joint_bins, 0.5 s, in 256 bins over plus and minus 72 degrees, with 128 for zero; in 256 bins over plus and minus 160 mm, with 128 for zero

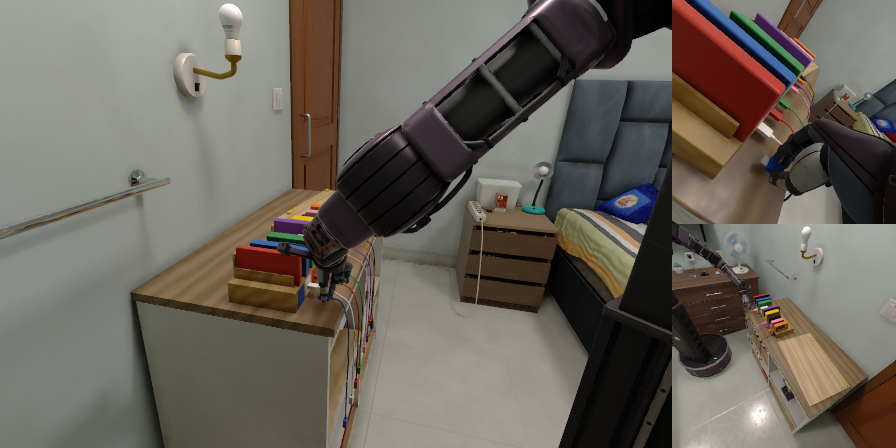R joints 53 8 125 80 -80 -29 49, 192 -529 816, 5 -5 -100, -74 -67 0, 11, tips 12 27 105, 20 50 106, 5 51 106, -9 36 47, -18 35 43. Torso joints 821. Base. Camera 534 27 1214, -51 -79 -34, -84 54 3

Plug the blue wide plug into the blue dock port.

125 131 122 113 110 121 151 0 128 128 128 128 128 128 128 128 128 128 128 128 128 128 128 128 128 128 128
